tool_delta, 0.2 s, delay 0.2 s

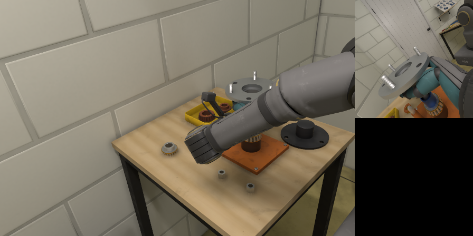R 143 348 629, 12 12 99, 99 -1 -12, 62, tips 13 4 105, 20 79 105, 5 79 105. Base. Camera 504, -6 51 86, 99 12 0

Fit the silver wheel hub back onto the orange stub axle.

R456500505501501501485t504541491i499479499m500478496 B500500500
